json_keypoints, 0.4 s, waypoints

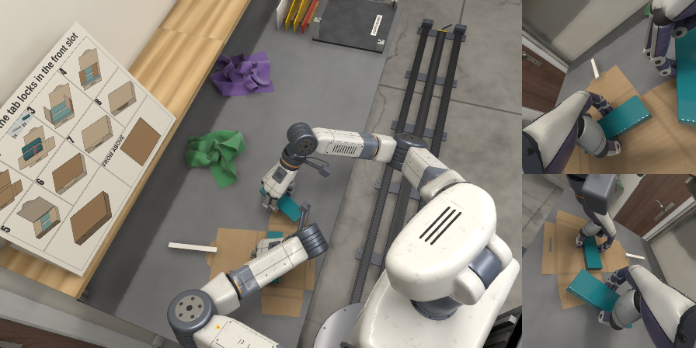R 484 -132 56, 0 0 -100, 15 99 0, 41, tips 16 19 124, 23 76 125, 6 75 125, -10 43 56, -22 42 51. L 410 16 18, 0 0 -100, -86 -52 0, 56, tips 15 -11 125, 24 -82 125, 7 -82 125, -10 -41 64, -22 -40 57. Base. Camera 136 263 1132, 37 -35 -86, -79 -61 -9
{"right": {"points": [484.0, -131.8, 176.3, 479.8, -162.2, 56.3, 488.9, -101.4, 56.3], "thumb": [15.8, 19.0, 124.2], "index": [23.4, 75.6, 125.3], "middle": [6.1, 75.3, 125.3], "ring": [-10.0, 43.0, 55.9], "little": [-21.8, 41.7, 51.0]}, "left": {"points": [409.7, 15.9, 137.8, 377.9, -4.1, 17.7, 442.6, 35.1, 17.9], "thumb": [14.9, -11.1, 124.5], "index": [23.6, -81.9, 125.4], "middle": [6.5, -81.9, 125.2], "ring": [-9.9, -41.2, 63.8], "little": [-21.9, -39.8, 57.4]}, "base": [0.0, 0.0, 0.000]}

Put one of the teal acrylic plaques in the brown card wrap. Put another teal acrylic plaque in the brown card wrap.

{"right": {"points": [483.9, -131.8, 176.9, 480.8, -155.1, 56.9, 487.8, -108.7, 56.9], "thumb": [16.9, 41.9, 118.4], "index": [22.5, 64.7, 123.3], "middle": [5.8, 64.3, 122.3], "ring": [-10.1, 43.2, 55.6], "little": [-21.4, 41.7, 51.0]}, "left": {"points": [409.7, 15.9, 155.8, 378.4, -3.8, 35.7, 442.1, 34.9, 35.9], "thumb": [14.9, -12.2, 124.5], "index": [23.6, -81.6, 125.4], "middle": [6.5, -81.8, 125.2], "ring": [-9.9, -40.0, 65.3], "little": [-21.6, -39.6, 58.2]}, "base": [0.1, -0.1, 0.000]}
